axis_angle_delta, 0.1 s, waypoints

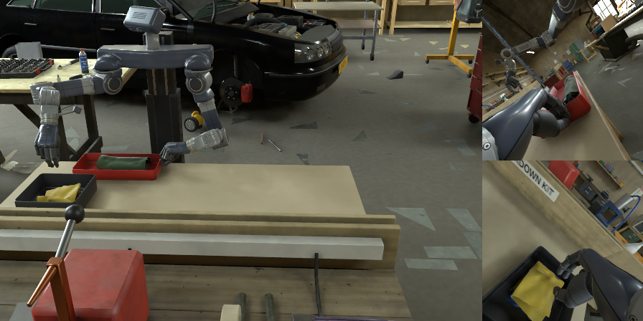R 640 -277 999, -3 0 -100, 100 9 -3, 23, tips 15 28 124, 24 66 125, 6 65 126, -10 41 66, -21 40 59. L 347 73 854, 1 -52 -86, -2 86 -52, 0, tips 16 -43 124, 24 -53 125, 6 -50 125, -10 -41 60, -22 -40 55. Base. Camera 2216 448 1744, -90 -2 -43, -2 100 -1

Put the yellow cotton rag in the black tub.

right position: 0.0 0.0 0.0; rotation: -0.53 0.80 -0.29 0.5; gripper: 2.3; thumb: 0.0 0.0 0.0; index: 0.0 0.0 -0.1; middle: 0.0 0.0 0.0; ring: 0.0 0.0 -0.1; little: 0.0 0.0 0.0
left position: 0.1 1.5 0.9; rotation: -0.02 -0.05 1.00 0.4; thumb: 0.0 -0.4 -0.1; index: -0.1 0.2 0.0; middle: 0.0 0.1 0.0; ring: 0.0 0.1 0.0; little: 0.1 0.1 -0.1
base: 0.0 -0.1 0.0
